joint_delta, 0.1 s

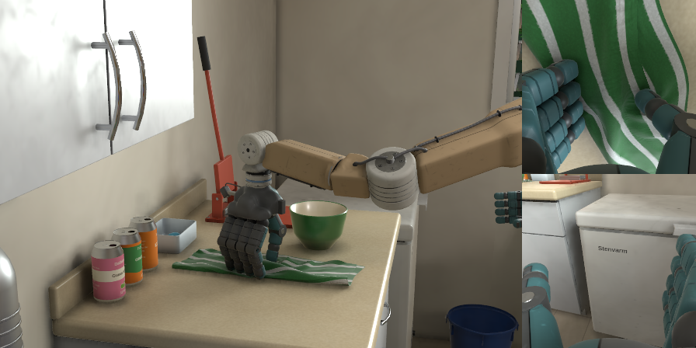R joints 28 35 26 122 -84 -26, 595 -352 850, 52 84 -13, 85 -53 -2, 156, tips 0 -96 181, 43 93 184, 14 93 184, -14 93 184, -43 93 184. L joints 23 66 60 -120 98 -91, 450 698 943, 0 0 -100, 35 -94 0, 70, tips 0 48 181, 43 -48 184, 14 -48 184, -14 -48 184, -43 -48 184. Torso joints 552. Camera -901 1495 1521, 84 -50 -23, -51 -86 0

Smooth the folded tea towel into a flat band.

R500500501500500500500t500500500 L500496506496501513526t500518499i500493500m500493500r500488499l500493500
